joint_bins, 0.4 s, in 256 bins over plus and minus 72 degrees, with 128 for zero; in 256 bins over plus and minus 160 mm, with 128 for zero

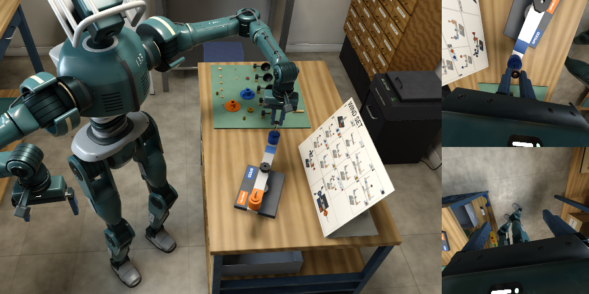R joints 135 102 -112 135 -80 112 -105, 258 -386 300, 0 -1 -100, -62 -78 1, 110. L joints 98 66 -98 99 93 -88 -24, 459 360 235, 1 0 -100, -83 -56 -1, 18. Torso joints 497. Base. Camera 931 -548 1182, -42 53 -74, 76 65 4

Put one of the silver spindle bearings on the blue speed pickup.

128 128 128 128 128 128 128 255 126 129 127 128 127 130 127 0 128 128 128 128
